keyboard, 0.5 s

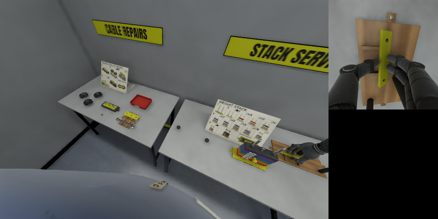R 953 848 286, 7 99 13, 43 -15 89, 19, tips 0 -22 177, 15 19 178, -15 20 178. Base. Camera 883, -1 75 66, 100 1 0

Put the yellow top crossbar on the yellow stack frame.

> d1 r3 w1 x16 thumb 0 3 -1 index 0 -3 -2 middle 0 -4 -2
